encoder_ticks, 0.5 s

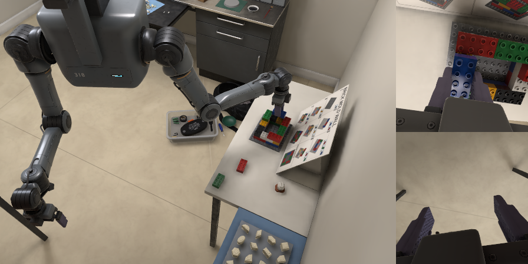R joints 7 0 -6 94 2 -101 4, 469 -206 77, 0 0 -100, 0 -100 0, 94. L joints -1 18 117 84 -2 -96 -52, -129 727 98, 7 13 -99, 89 -46 0, 30. Torso joints 618. Base. Camera 877 394 1193, -62 -4 -79, -5 100 -1
2124,2044,1981,3121,2068,899,2096,94,2032,2254,3385,3002,2025,958,1458,30,618,0,0,2048

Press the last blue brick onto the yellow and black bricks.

2124,2044,1980,3121,2068,899,2096,94,2032,2251,3386,2989,2025,975,1459,0,618,0,0,2048
